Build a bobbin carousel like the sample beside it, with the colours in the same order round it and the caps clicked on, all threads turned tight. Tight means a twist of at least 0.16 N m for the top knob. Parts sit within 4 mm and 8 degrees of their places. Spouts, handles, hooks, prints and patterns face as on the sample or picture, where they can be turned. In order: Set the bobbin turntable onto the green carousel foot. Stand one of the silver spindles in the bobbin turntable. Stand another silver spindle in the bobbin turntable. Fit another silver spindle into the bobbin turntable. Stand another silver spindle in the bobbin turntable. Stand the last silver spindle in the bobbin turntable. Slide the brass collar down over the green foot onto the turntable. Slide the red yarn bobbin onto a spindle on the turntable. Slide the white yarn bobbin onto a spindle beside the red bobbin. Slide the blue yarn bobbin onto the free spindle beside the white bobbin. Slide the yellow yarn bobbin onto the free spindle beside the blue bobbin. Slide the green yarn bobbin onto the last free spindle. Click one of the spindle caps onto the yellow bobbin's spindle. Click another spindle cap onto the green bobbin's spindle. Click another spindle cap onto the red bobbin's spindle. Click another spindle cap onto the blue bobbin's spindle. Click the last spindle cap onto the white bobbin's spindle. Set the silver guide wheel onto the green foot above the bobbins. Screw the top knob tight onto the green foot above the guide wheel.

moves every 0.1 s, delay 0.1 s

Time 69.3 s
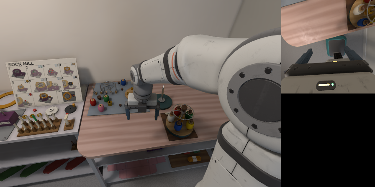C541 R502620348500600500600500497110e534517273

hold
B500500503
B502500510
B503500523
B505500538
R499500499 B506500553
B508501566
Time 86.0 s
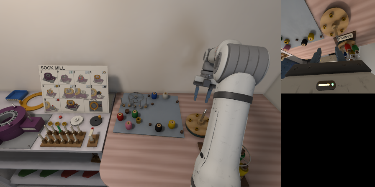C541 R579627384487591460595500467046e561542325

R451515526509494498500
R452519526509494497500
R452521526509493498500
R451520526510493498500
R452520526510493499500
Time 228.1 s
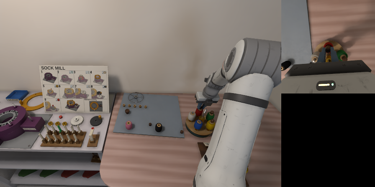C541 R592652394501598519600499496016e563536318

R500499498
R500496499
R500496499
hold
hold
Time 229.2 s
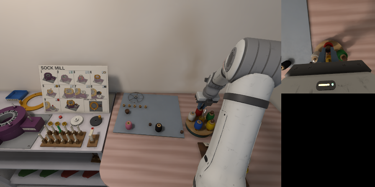C541 R592651393501598519600500497016e562536317

R500500499
R500499499
hold
hold
R500500499500500500514
hold
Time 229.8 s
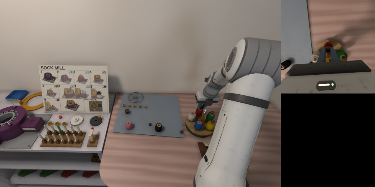C541 R592651393501598518600500497016e562536316

hold
hold
hold
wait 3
R500492500
R498484500
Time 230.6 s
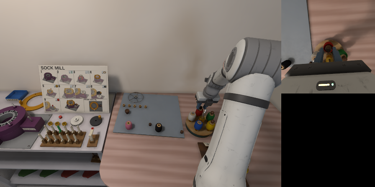C541 R592651393501598518600500497030e562536316

R487475498499500500500
R474473496498500500500
R459483494497500500500
R449497491497500501500
R444508491496500501500
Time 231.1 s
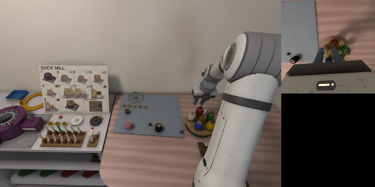C541 R582641392501599516600499497030e556531311

R444511491496500500500
R445513490496500500500
R445514490496500501500
R446514490496500501500
R446515491495499501500
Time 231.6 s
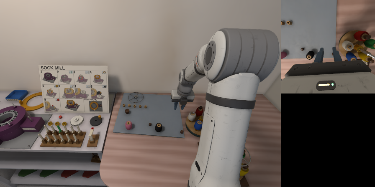C541 R553647387501600509600500496030e544529311

R446517491496499501500
R447519491496500501500
R450524491497500500500
R456528493497500500500
R468530495
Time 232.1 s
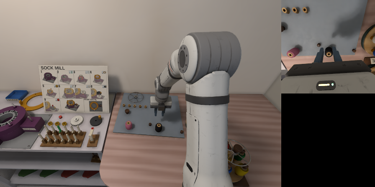C541 R525656383500600502600500497030e532532316

R481527497499500501500
R492519498
R497510499
R500504499
hold
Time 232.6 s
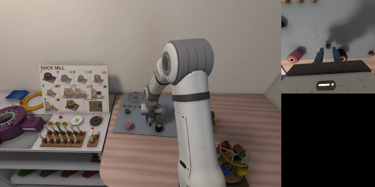C541 R516668381500600500600500497030e527538323

hold
hold
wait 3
R499504501
R499508501
R500514500
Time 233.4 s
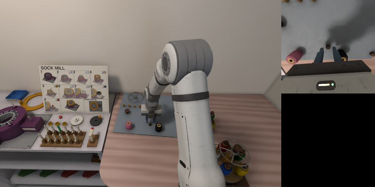C541 R516670381500600500600500497030e527538324

R500516500
R500514500
R500509500
R500504499
hold
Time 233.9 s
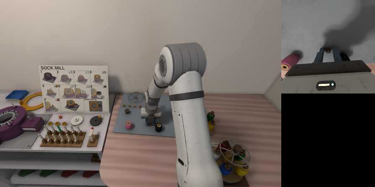C541 R516676381500600500600500497030e526542328

R500500500
hold
R500500500500500500479
hold
hold
hold
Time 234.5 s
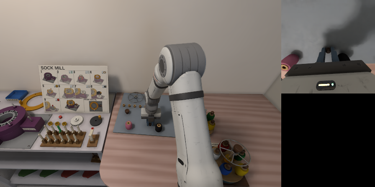C541 R516676381500600500600500497017e526542328

hold
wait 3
R500492500
R501482500
R506467499
R513457498
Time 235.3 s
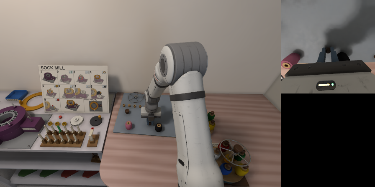C541 R516673381500600500600500497016e526540326

R525456496
R537461494
R547471492
R553479491
R555486490
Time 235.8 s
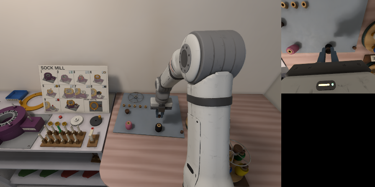C541 R530653379499600500600501497016e535530312

R556490491
R557492490
R557493490
R557493490
R554493491
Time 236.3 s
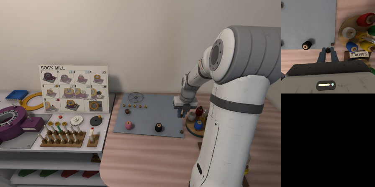C541 R560647373499600500600501497016e547527306

R546494493
R536496495
R522498497
R511499498
R504499499
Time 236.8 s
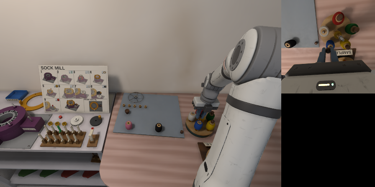C541 R581645370500600500600500497016e555527304

R502499500
hold
R500500500
hold
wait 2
R500505497
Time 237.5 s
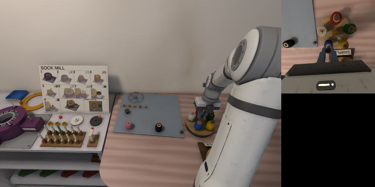C541 R582645370500600500600500497016e555527303

R501511495
R501513495
R500512498
R500513499
R500514500
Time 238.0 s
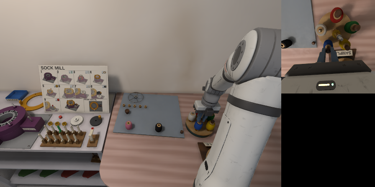C541 R582650368500600500600500497016e556528305

R500514500
R499513499
R500513499
R500512500
R500508500
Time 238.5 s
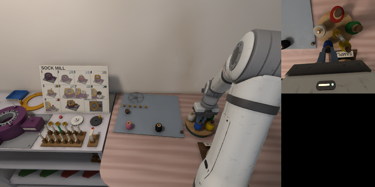C541 R583652369500600501600500497016e558529308

R500502500
R500499500
R500496500
R500496500
hold
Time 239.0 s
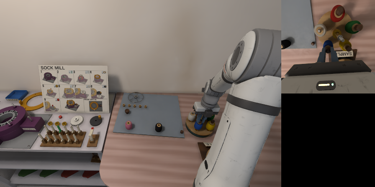C541 R582651368500600500600500497016e557529306

hold
hold
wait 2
R500503500
R500507500
R500506500
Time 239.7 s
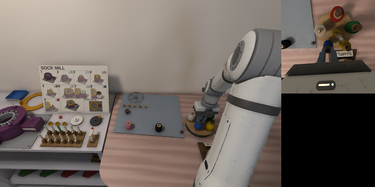C541 R583651368500600500600500497016e557529306

hold
R500501500
R500499500
hold
hold
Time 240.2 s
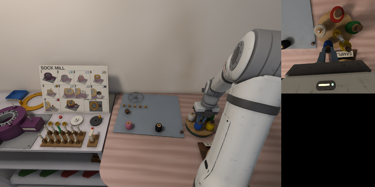C541 R583652368500600500600500497016e557529307

hold
hold
hold
R500500500500500500514
hold
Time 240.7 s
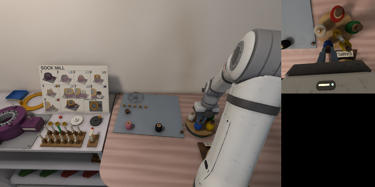C541 R582652368500600500600500497016e557529307

hold
hold
hold
hold
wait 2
R500492500
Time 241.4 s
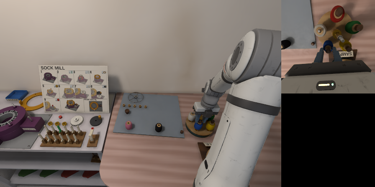C541 R582652368500600500600500497030e557529307

R499484500500501500500
R495476500500506500500
R491475499500511500500
R489483500500515500500
R488493500500518500500
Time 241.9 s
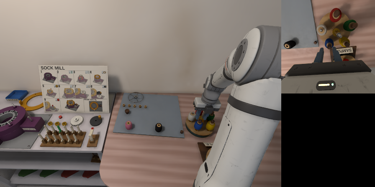C541 R581643368500600500599500489030e554526302

R487500500500520500500
R487502499500520500500
R488504499500520500500
R489505499500520500500
R488505500500520500500
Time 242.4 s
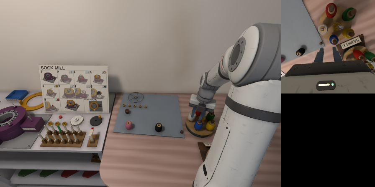C541 R574643368500600500590500456030e551525300

R488505499500520500500
R488507499500520500500
R488509499500520501500
R488513500500519501500
R488519499500519500500
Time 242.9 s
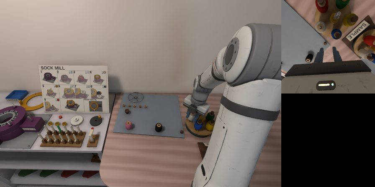C541 R568646367500600500568500427030e550525302

R487531499500518500500
R488540499501516500500
R492540499500511500500
R496534499500505500500
R498522500
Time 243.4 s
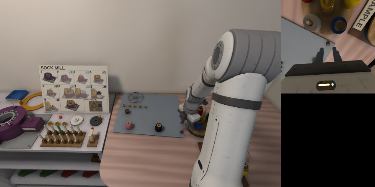C541 R562662367500600500544500410030e550530312

R499511500
R500504500
hold
hold
hold
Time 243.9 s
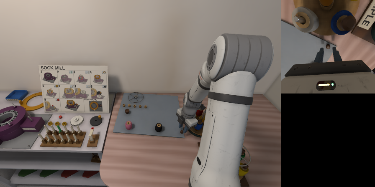C541 R562669367500600500543500410030e551533317

hold
R500500500500501500500
hold
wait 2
R500503500
R501507500
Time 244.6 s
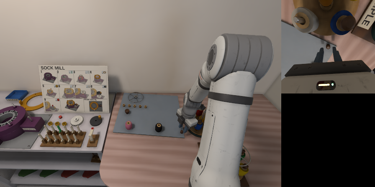C541 R562669367500600500542500409030e551533317

R501513500
R500517500
R500515500
R500509500
hold
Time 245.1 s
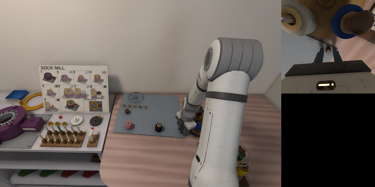C541 R562676367500600500542500409030e552537321

R500501500
R500500500
hold
R500500500500500500479
hold
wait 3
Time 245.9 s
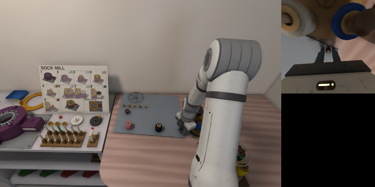C541 R562676367500600500542500409020e552538322

hold
hold
hold
R500492500
R501483500500499500500
R503469503500496500500
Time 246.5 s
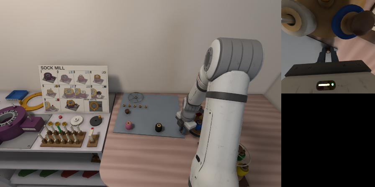C541 R562674367500600500542500409016e552537321

R506459507500493500500
R511456513500488500500
R514461515500484500500
R515470517500481500500
R515476517500481500500
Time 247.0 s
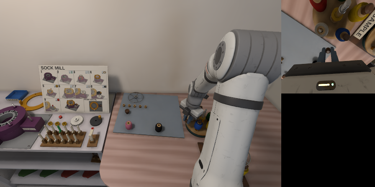C541 R567655373500600500559500420016e551530311

R514480517500481500500
R514482516500481500500
R514484516500481500500
R514486516500481500500
R513491515500484500500
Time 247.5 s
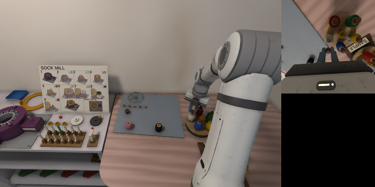C541 R574645381499600500583501445016e553530310

R511497512500488500500
R507502507500494499500
R503504503500497499500
R500503500
hold
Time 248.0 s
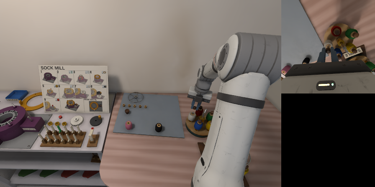C541 R578644386500600500591500459016e555532313

hold
R500500500
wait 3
R499506498
R499512496
R499514496
R500512498
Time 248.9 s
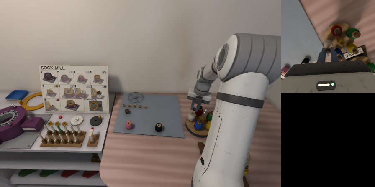C541 R578647385500600500591500458016e555533314

R500513499
R500514500
R500513500
R500513499
R500514499
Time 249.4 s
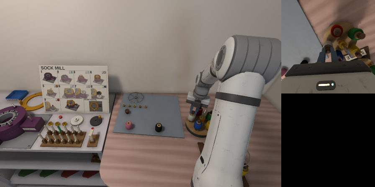C541 R578652385500600501591500458016e556534317

R500513499
R500508499
R500503499
R500499500
R500496500
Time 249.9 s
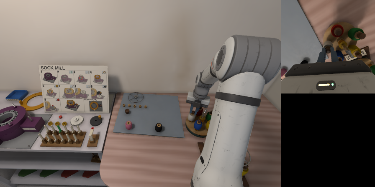C541 R578652384500600500591500458016e556534317

R500496500
hold
hold
hold
hold
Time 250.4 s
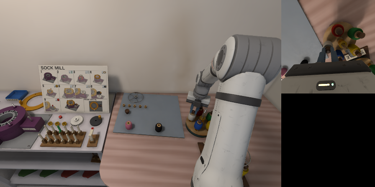C541 R578651384500600500591500458016e556534316

hold
hold
hold
R500504500
R500507500
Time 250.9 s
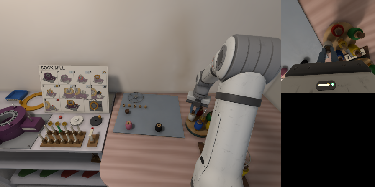C541 R578651384500600500591500458016e556534316

R500506500
hold
R500501499
R500500500
R500499500
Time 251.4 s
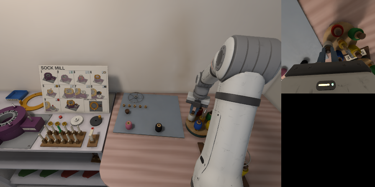C541 R578652384500600500591500458016e556534317

hold
hold
hold
hold
hold
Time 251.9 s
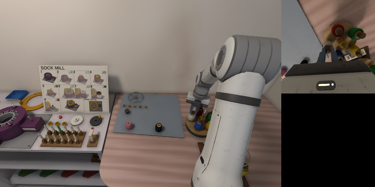C541 R578652384500600500591500458016e556534317

R500500500500500501513
hold
hold
hold
hold
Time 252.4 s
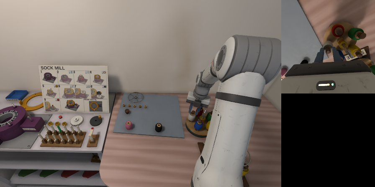C541 R578652384500600500591500458029e556534317

hold
R500493500500500500512
R498485501
R490475506500499499500
R480472514501498499500
R468483523501496500500
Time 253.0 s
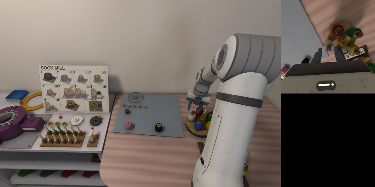C541 R576646385500600500591500459041e554533314

R459498529501495500500
R455509532501494499500
R454513532502494499500
R455515531502494500500
R456516531502494500500
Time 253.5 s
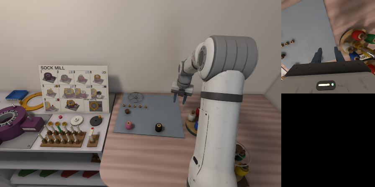C541 R556645400501600502594499467041e546536321

R456516531502493500500
R455515531502493500500
R455516531502493500500
R455516531502493500500
R456516531503494500500
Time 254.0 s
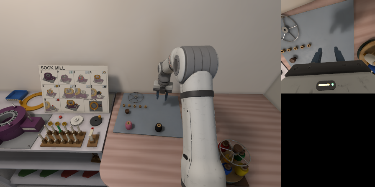C541 R533653416502600505598500479041e535547334

R456516531503494500500
R455516531502494500500
R455516531502494500500
R456516531502494501500
R459515529502494501500
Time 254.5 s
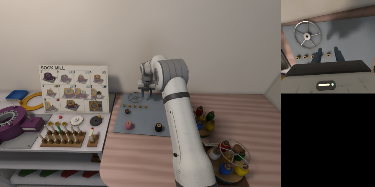C541 R510661432501600508599499490041e523563345

R465513525502496500500
R473509519501497500500
R483505512501498500500
R491503506
hold
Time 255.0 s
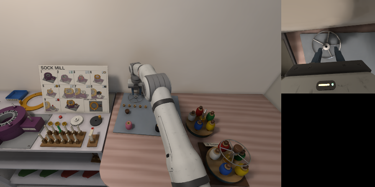C541 R493667444501599510600500497041e515581352

R500500501
hold
R500500500
hold
hold
hold
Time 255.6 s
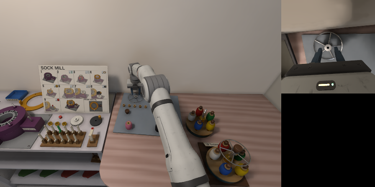C541 R492668445500599511600500497041e514582353

R500506500
R499513500
R499517500
R500514500
R500508499
hold
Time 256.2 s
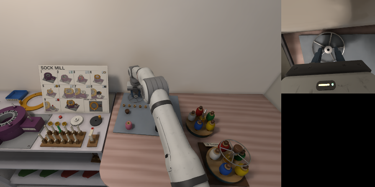C541 R492673445500599511600500497041e514585354

hold
hold
R501499500500500500482
hold
hold
hold
